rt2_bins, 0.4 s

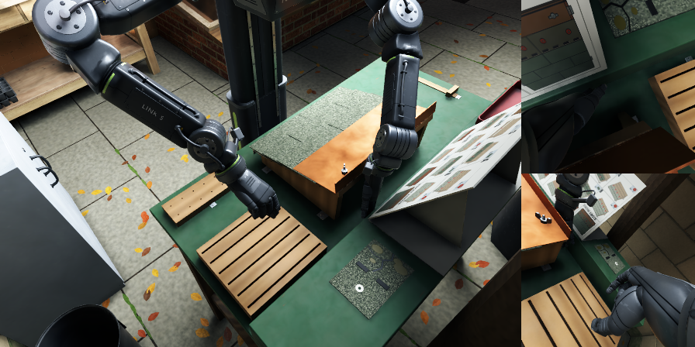R 370 -383 1001, -1 1 -100, 96 29 0, 29, tips 12 10 104, 13 68 105, 5 36 62, -8 34 56, -18 33 50. L 427 -155 893, -68 -38 -63, -65 -9 76, 24, tips 47 -87 62, 22 -120 81, 7 -128 87, -15 -120 85, -33 -103 72. Base. Camera 724 -628 1625, -53 38 -76, 65 76 -8

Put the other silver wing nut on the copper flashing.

0 128 128 128 128 128 128 162 128 128 128 128 128 128 128 128 128 128 128 128 128 128 128 127 165 128 128 129 128 178 128 128 128 128 128 128 126 128 128 128 128 128 128 128 128 128 128 128
